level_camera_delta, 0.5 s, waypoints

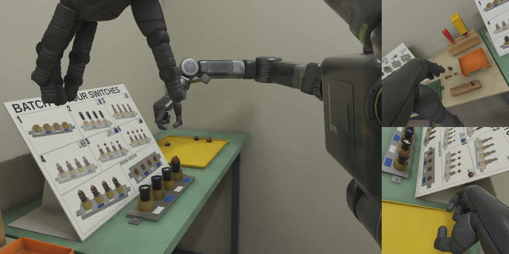R -75 238 1007, 0 100 0, -70 0 -72, 18, tips 17 24 107, 17 70 107, 6 44 74, -10 40 66, -22 39 59. L -73 32 315, 0 100 0, 99 0 -13, 96, tips 15 12 123, 21 -106 124, 4 -106 125, -13 -107 122, -28 -104 102. Base. Camera 343, 0 22 98, 100 2 0

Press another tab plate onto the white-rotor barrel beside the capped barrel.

R482519626500501500499t500500500i500500500m500500500r500500499l500500500 L500500500 B500500500
